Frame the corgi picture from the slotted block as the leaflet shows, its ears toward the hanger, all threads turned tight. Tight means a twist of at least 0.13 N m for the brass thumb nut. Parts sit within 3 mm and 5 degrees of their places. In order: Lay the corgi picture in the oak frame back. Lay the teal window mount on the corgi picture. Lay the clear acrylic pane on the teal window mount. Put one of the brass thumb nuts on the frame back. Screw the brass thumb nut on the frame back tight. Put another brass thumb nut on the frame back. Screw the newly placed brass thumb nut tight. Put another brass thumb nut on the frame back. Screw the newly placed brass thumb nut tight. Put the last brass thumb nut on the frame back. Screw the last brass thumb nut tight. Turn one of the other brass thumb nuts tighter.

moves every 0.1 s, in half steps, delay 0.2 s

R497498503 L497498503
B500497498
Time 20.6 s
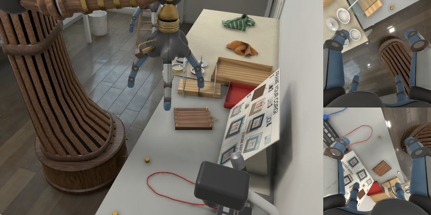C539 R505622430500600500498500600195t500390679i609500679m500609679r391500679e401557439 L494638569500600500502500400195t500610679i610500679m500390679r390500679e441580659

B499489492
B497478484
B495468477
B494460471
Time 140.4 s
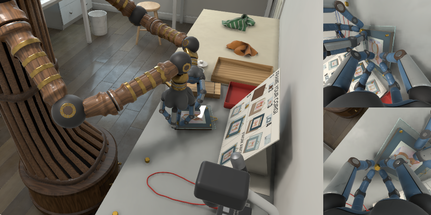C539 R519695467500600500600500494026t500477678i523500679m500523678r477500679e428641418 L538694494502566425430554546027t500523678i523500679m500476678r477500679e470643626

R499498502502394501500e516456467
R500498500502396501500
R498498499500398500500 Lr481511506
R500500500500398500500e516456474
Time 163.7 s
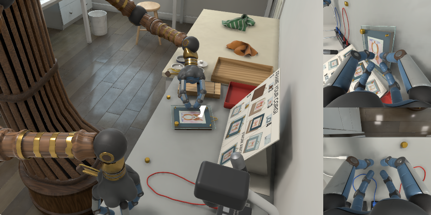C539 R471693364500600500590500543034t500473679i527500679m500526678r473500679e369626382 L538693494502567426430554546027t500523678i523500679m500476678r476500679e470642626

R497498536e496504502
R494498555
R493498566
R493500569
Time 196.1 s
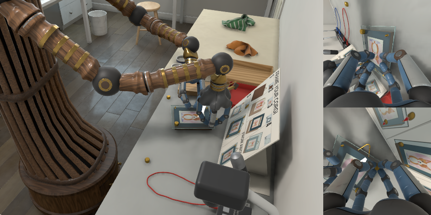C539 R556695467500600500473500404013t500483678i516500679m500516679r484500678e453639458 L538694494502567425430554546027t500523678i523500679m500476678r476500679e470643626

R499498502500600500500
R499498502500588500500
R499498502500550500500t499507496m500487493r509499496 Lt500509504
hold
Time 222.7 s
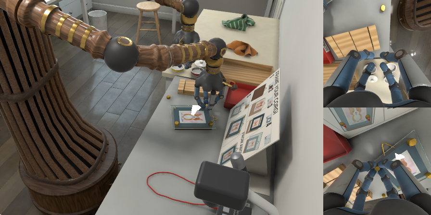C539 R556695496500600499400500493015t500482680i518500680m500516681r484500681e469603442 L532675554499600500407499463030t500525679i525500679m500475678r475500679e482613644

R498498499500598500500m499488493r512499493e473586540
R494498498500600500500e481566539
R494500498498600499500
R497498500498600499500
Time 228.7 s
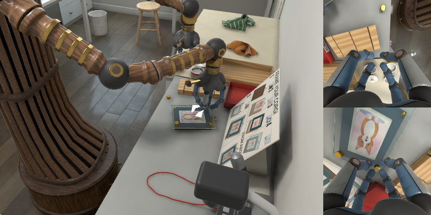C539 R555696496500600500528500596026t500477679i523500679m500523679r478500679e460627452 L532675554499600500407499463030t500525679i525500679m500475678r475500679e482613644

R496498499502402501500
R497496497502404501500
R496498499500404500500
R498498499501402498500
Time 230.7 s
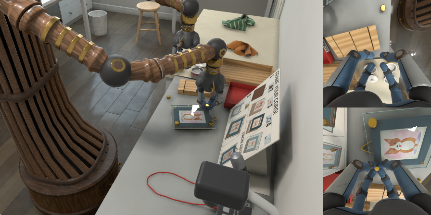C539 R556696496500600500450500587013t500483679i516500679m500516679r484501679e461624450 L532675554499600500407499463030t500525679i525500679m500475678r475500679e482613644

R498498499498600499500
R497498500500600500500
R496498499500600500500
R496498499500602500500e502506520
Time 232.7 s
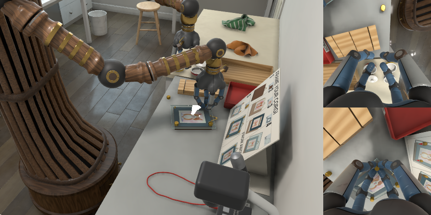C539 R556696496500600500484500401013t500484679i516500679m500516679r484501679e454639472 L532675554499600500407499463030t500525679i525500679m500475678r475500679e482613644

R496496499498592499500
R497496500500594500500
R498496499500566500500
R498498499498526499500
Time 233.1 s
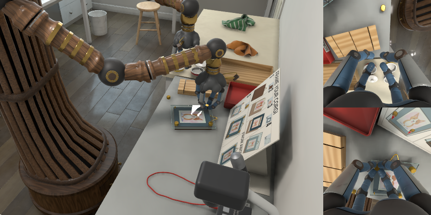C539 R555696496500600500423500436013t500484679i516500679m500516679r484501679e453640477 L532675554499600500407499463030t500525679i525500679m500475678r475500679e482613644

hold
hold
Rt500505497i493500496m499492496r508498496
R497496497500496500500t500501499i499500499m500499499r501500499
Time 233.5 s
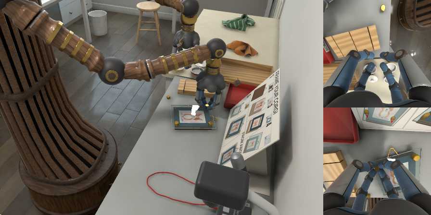C539 R556696496500600500412500453013t500484679i516500679m500516679r484501679e453641478 L532675554499600500407499463030t500525679i525500679m500475678r475500679e482613644

R497496497500486500500t500499500i501500500m500501500r499500500
R497498500500474500500t500499500i501500500m500502500r499500500
R497498500500444500500t500498500i502500500m500502500r498500500
R497498497500414500500t500498500i502500500m500502500r497500500
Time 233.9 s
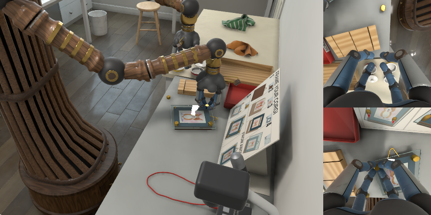C539 R556696496500600500416500446016t500482680i518500679m500517679r483500680e453640478 L532675554499600500407499463030t500525679i525500679m500475678r475500679e482613644

R497498497500402500500t500496500i505500500m500504500r494500500
R497498497500400500500i504500500r496500500
R497498497502400501500i502500500
R498498499502400501500e511484473
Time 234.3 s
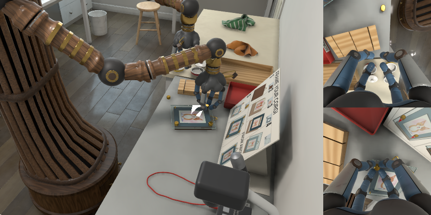C539 R556696496500600499455499411021t500479679i520500679m500520679r480500679e454640475 L532675554499600500407499463030t500525679i525500679m500475678r475500679e482613644

R497498497502400501500m500501500
R497498497502400501500
R498496499503400500500
R498498499501400498500
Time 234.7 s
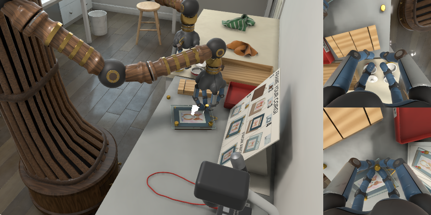C539 R555696496500600499529499404025t500477679i523500679m500522679r478500679e455638469 L532676554499600500407499463030t500525679i525500679m500475678r475500679e482613644

R497498500500400500500e510480478
R497498497500400500500
R498498496502400501500
R497498497502400501500
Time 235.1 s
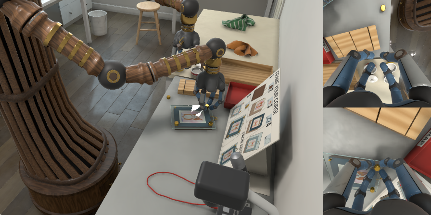C539 R556695496500600499592499460026t500478679i523500679m500523679r478500679e456635463 L532675554499600500407499463030t500525679i525500679m500475678r475500679e482613644

R497498500500400500500
R498498499500402500500
R498496499502402501500
R497498497502400501500e514476480
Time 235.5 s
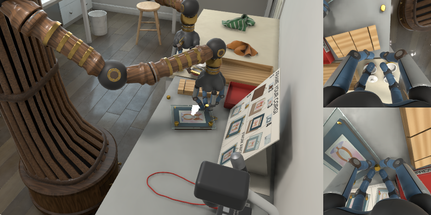C539 R556696496500600499594500534026t500478679i523500679m500523679r478500679e458633459 L532675554499600500407499463030t500525679i525500679m500475678r475500679e482613644

R497498497500400500500
R497496497500400500500
R497498500502400501500
R497498500502400501500
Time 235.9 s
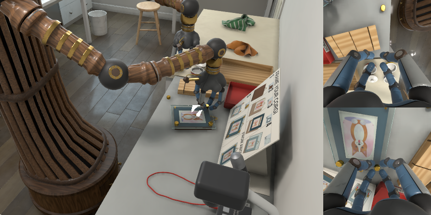C539 R556696496500600499545501589026t500478679i523500679m500523679r478500679e459629455 L532675554499600500407499463030t500525679i525500679m500475678r475500679e482613644

R497498497500400500500
R497496497501400498500e510476485
R498496499501400498500r501500499
R496498499500400500500
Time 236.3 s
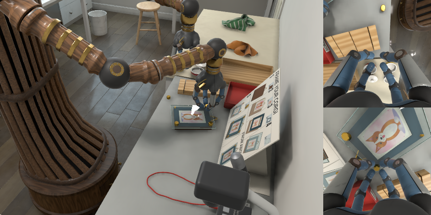C539 R556696496500600499480501598026t500478679i523500679m500523679r477500680e460627452 L532675554499600500407499463030t500525679i525500679m500475678r475500679e482613644

R496498499502400501500
R498498499502400501500
R498498499500400500500t500502500i499500500m500499500e516466487
R498496499501428498500t500506500i495500500m500494500r505500500e515464484
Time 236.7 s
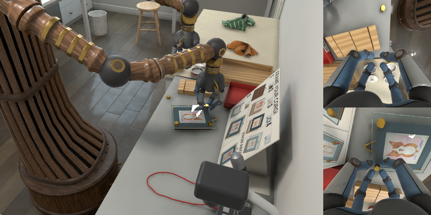C539 R555696496500600500413500549026t500477679i523500679m500523679r478500679e462622449 L532675554499600500407499463030t500525679i525500679m500475678r475500679e482613644

R497496497501470498500i495500500
Rt500506500i494500500m500494500r505500500
R496498499502504501500t500506500i494500500m500494500r505500500
R497498497502510501500t500501499i494500499m500499499r503500500
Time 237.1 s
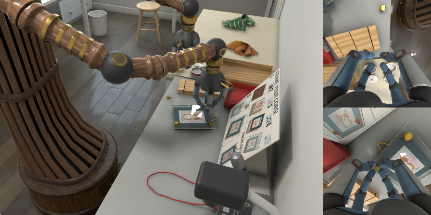C539 R556696496500600500400501508016t500483680i519500679m500518680r481500679e464617445 L532675554499600500407499463030t500525679i525500679m500475678r475500679e482613644

R498500499500518500500t500505497i495500497m500494496r505500497
R497500500500542500500t500508495i492500494m500489494r509500494
R496498499500574500500t500510494i488500492m500485492r513500492
R497498497500592500500
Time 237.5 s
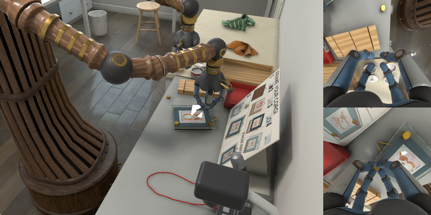C539 R556695496500600500402500520014t500484680i516500680m500517679r483500679e463618446 L532675554499600500407499463030t500525679i525500679m500475678r475500679e482613644

R498498499500598500500m499487493r511499494
R497498500500600500500
R497496500498602499500
R497498500498602499500
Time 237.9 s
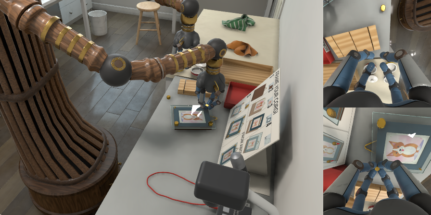C539 R556696496500600500437500578012t500485679i516500679m501517679r484501678e462623449 L532675554499600500407499463030t500525679i525500679m500475678r475500679e482613644

R497498500500600500500
R498496499500600500500
R497498497500600500500
R497498497500600500500e500506518
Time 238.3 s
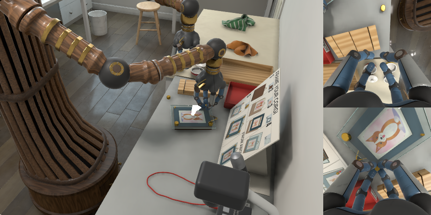C539 R556696496500600500499500600012t500484679i516500679m501517679r484500678e460626452 L532675554499600500407499463030t500525679i525500679m500475678r475500679e482613644

R496496499500602500500
R497496500500602500500t500509496i488502494m498487493r511498494
R497498500500600500500
R498498499500600500500
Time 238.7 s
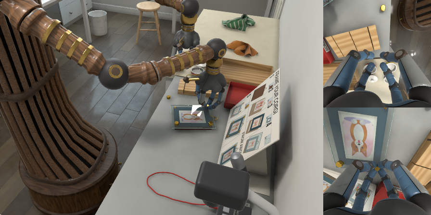C539 R556696496500600500576500565012t500485679i516500679m500517679r484500678e458631456 L532675554499600500407499463030t500525679i525500679m500475678r475500679e482613644

R497496497499600502500
R496498499499600502500e502504520
R497498500498600499500
R498496499498600499500
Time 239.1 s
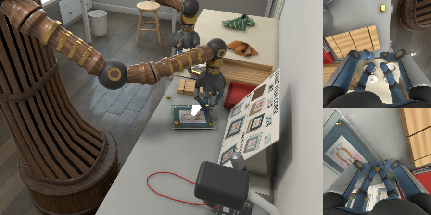C539 R556696496499600500600501495012t500485679i516500679m500517679r484500678e457634461 L532675554499600500407499463030t500525679i525500679m500475678r475500679e482613644

R497496497498602499500
R496498499500602500500
R496498499500600500500
R497498500498600499500e501502521
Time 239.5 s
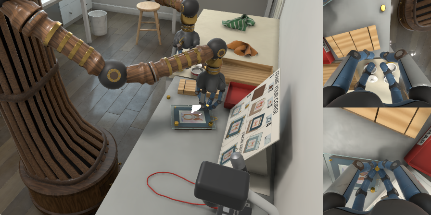C539 R556696496500600500568500427012t500485679i516501679m500517679r483500678e456637466 L532675554499600500407499463030t500525679i525500679m500475678r475500679e482613644

R498498499498600499500
R498496499498600499500
R497496497498598499500
R497498500500594500500
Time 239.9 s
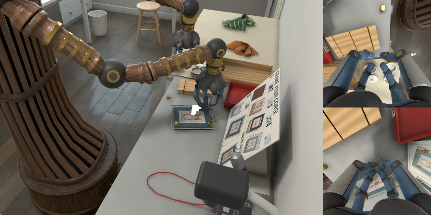C539 R556696496500600500499500400012t500485679i516501679m500517679r483500678e455638470 L532675554499600500407499463030t500525679i525500679m500475678r475500679e482613644

R497498500500590500500
R496496499498592499500
R496496499498596499500
R497498500500566500500
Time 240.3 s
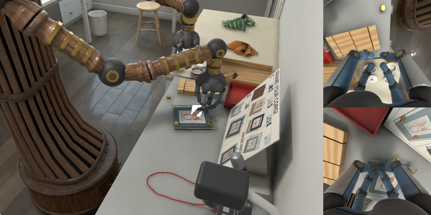C539 R556696496500600500434500425012t500485679i516501679m500517679r483500678e454640476 L532675554499600500407499463030t500525679i525500679m500475678r475500679e482613644

R497498500500526500500
hold
hold
Rt500508496i490500495m499488494r510499495 L493502487500514500500t500501500i502500500m500498501r499500500
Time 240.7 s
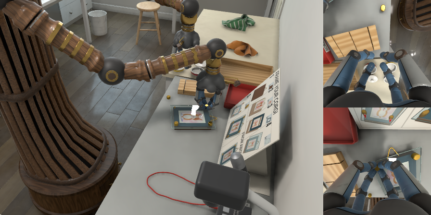C539 R556696496500600501410500457012t500485679i516501679m500517679r483500678e453641478 L532675554499600500407499463030t500525679i525500679m500475678r475500679e482613644

R498496499500494500500t500503498i496500498m500495498r504499498 L487506474500532500500
R498496499500486500500t500499500i501500500m500501500r499500500 L482510462500548500500m500498500
R497496497500478500500t500499500 L477514453500560500500t500501500
R497490497500468500500t500499500i502500500m500502500r499500500 L474516446498572499500e523484465
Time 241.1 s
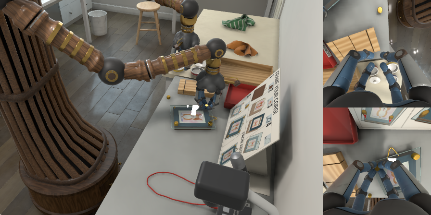C539 R556696496500600500411500454014t500484680i516501679m500517680r483500679e453641478 L531677550499600501402499478032t500526679i526500679m500474679r474500679e484613642

R498482499500458500500t500501499i499500499m500499499r501500499 L472518439498580499500e526478462
R498474499500446500500t500499499i502500499m500502499r499500499 L471518438498582499500e525482456
R497470497500434500500t500493500i506500500m500506500r493500500 L471518440500580500500e524486455
R496468499500426500500t500493500m500506500r494500500 L474516443500574500500e521490455
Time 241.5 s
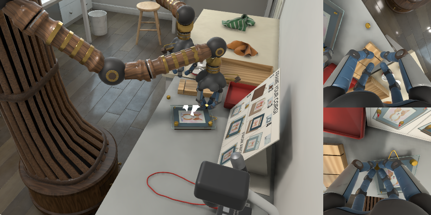C539 R556694496500600500424500435016t500483680i518501679m499519680r481500679e454640476 L527680540500600501403500526034t500527679i526500679m500473679r474500679e488610636

R495470496503424500500 L476516447500568500500e520490457
R490478490508424499500i502499500 L478514454498562499500e516490461
R486486479515424497500 L482512459498554499500e512492466
R481492472522426495500m501500500 L482516465500546500500e509496466
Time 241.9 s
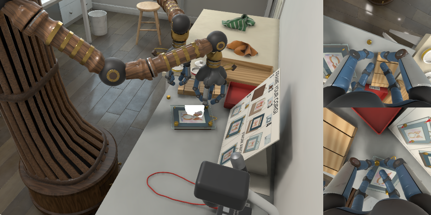C539 R555687496500600501475501403028t500476679i523501679m499524679r476500678e455639470 L521685526500600501438499578034t500527679i526500679m500473679r474500679e494606625

R478498470523428493500 L483522471500538500500e507502469
R480500468526428490500 L490528481498524499500
R481500469526428487500 L496528492500510500500
R480498471524428483500 L498518499
